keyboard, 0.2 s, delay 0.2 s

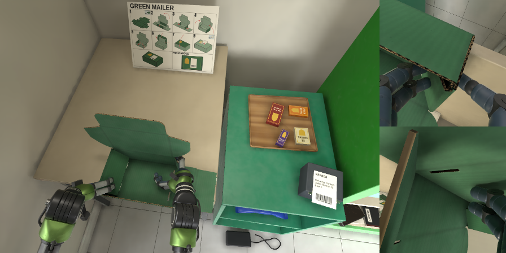R -122 824 287, -56 56 62, -60 25 -76, 77, tips 0 -51 145, 12 44 145, -12 42 146. L -339 801 222, 32 80 51, -94 35 4, 30, tips 0 23 143, 12 -26 145, -12 -22 144. Base. Camera 859, -3 87 49, 100 4 0

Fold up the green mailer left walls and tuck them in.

R> x3 L> d1 f6 w5 k2 e3 j4 x24 thumb 0 -3 -1 index 0 3 0 middle 0 2 -1
